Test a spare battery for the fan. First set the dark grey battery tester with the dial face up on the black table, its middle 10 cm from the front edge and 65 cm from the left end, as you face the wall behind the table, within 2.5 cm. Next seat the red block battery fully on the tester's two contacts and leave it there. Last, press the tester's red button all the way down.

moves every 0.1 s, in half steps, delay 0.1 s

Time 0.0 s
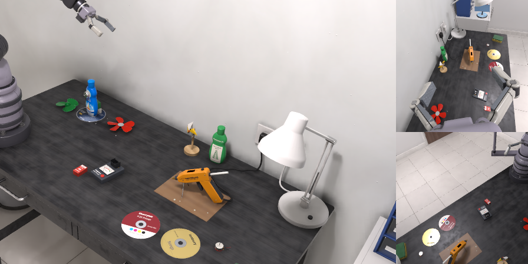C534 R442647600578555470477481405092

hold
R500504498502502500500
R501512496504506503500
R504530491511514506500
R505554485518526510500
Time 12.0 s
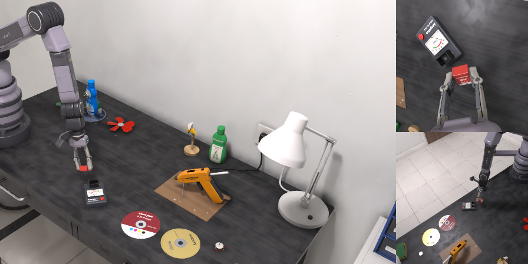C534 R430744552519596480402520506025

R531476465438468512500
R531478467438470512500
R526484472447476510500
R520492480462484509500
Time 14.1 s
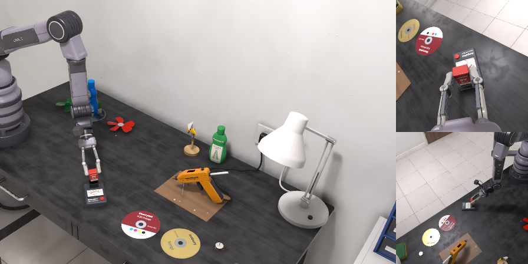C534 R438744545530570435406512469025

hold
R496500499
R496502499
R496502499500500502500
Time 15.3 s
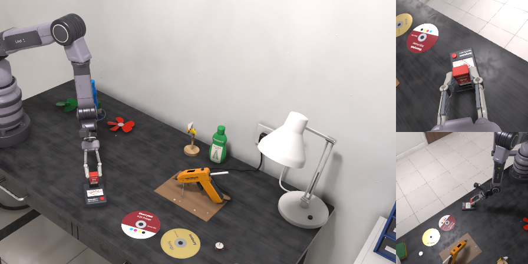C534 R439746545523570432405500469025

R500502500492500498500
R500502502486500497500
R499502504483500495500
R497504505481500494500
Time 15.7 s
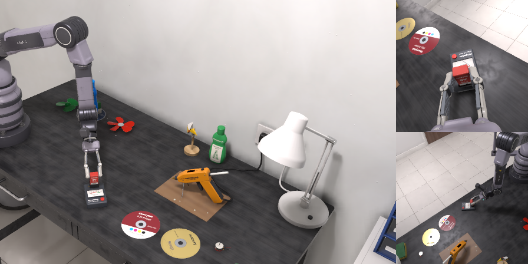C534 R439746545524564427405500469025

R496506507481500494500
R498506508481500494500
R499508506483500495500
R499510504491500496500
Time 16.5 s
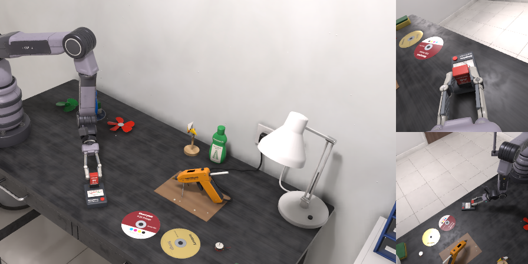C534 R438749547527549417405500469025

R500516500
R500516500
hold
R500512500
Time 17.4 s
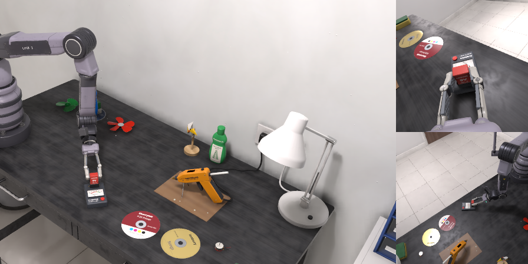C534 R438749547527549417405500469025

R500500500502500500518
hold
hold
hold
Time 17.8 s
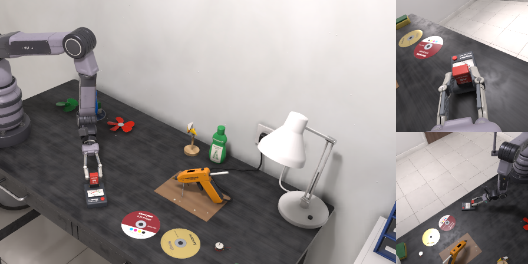C534 R438749547527549417405500469032

hold
hold
R500498500
R500492500
R500484498
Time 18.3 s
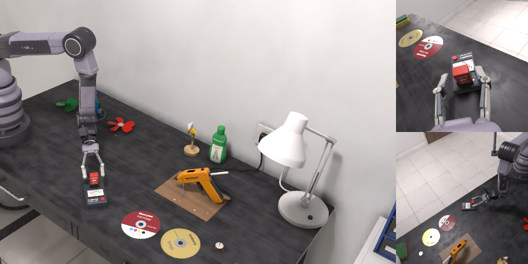C534 R438749547527550418405500469044

R501472496502500502500
R502464492505500505500
R508468481514498513500
R516482469525492519500
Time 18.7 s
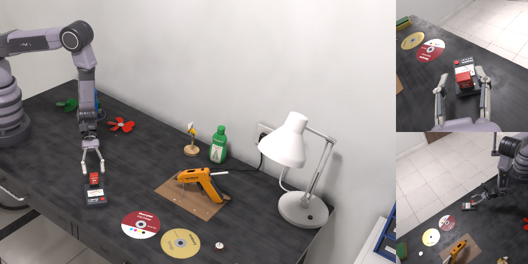C534 R439742545526553419405498469044

R525498458537484521500
R528508451542478523460
R530512451541470518460
R529514457537468509460
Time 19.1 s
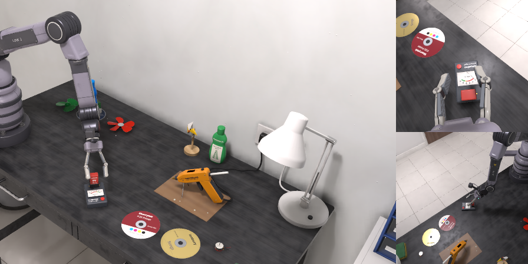C534 R443742537524574437410493458043

R521518467526472503462
R512526480516480501500
R506532489508490502500
R503530496
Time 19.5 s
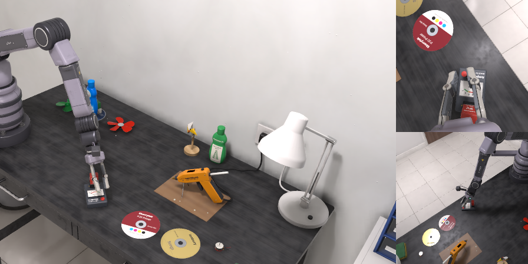C534 R448746530530586459421499439013

R502522500
R502512500
hold
hold
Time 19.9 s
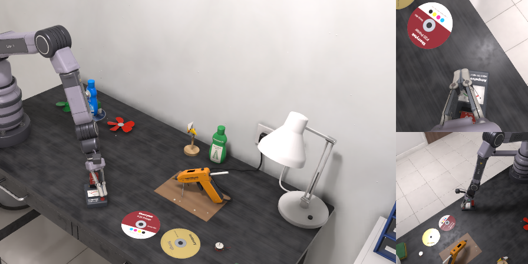C534 R448751529531587460421499438000

hold
R500502502
R498508502
R498510502
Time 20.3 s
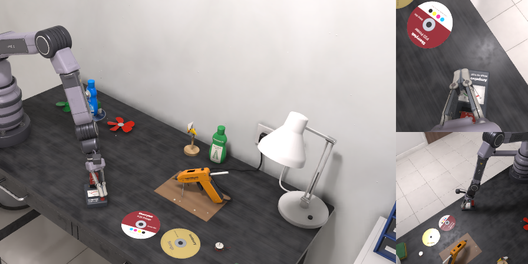C534 R448752529531587460421500438000

R500510500
R502508500
R500508500
R500508502
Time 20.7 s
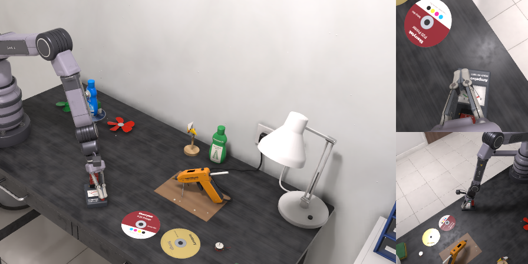C534 R448754530531587460421499438000

R500506500
R500506500
R500506500
R500508500
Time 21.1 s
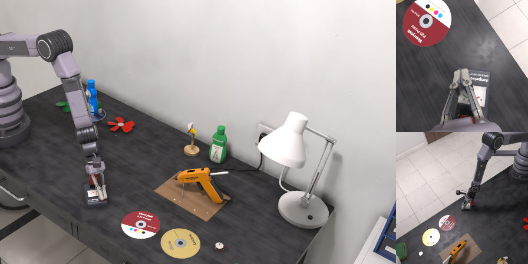C534 R448755530531586460421500438000

R500500500
hold
hold
hold
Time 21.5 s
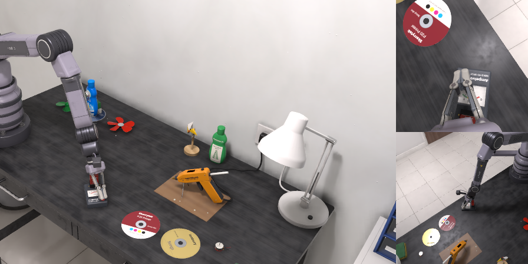C534 R448755530531587460421499438000

hold
hold
R500502500
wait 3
R500494500
R498482500
R498462502
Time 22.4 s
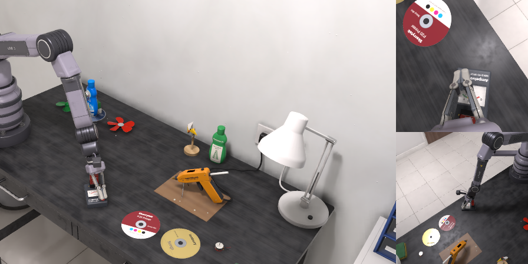C534 R448754530531587460421499438000

R497442504500500500540
R494426509500500500540
R489418514500500500540
R486418518500500500540
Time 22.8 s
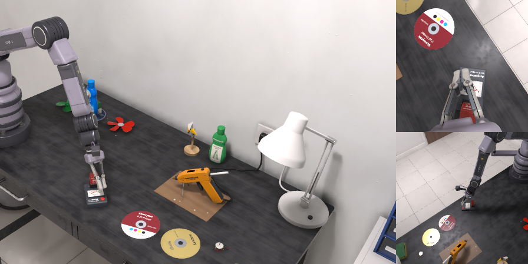C534 R447742531531586460421500438002

R484426519502500500540
R484442517502500500540
R489460516500500500540
R492476511500500500540
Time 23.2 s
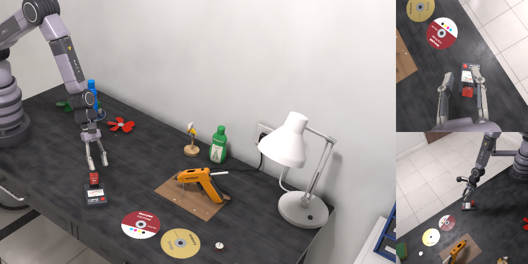C534 R444725535531587461421500438040

R495488505500500500540
R498496502500500500539
hold
R500500500
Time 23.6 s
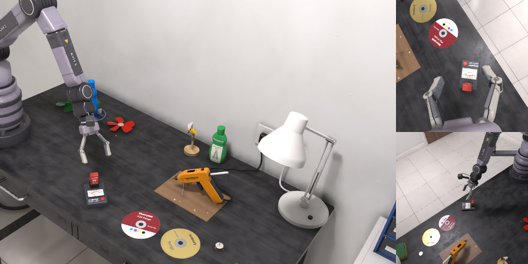C534 R443722536531587461421500438071

hold
hold
hold
hold
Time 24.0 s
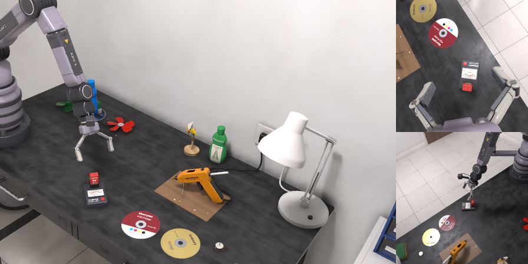C534 R443722536531587461421500438092

hold
hold
hold
hold
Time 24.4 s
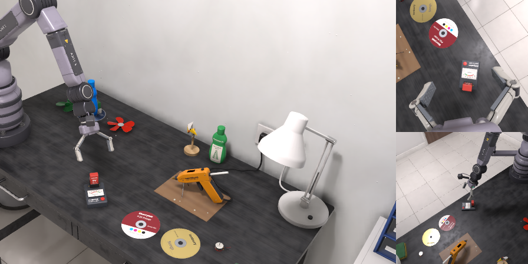C534 R443722536531587461421500438092

hold
hold
hold
hold
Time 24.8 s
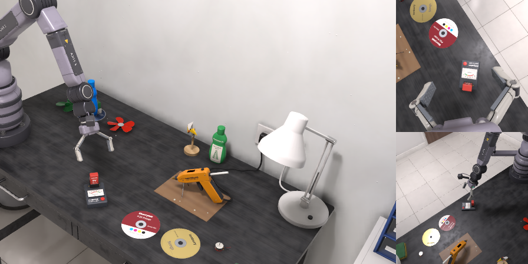C534 R443722536531587461421500438092

done
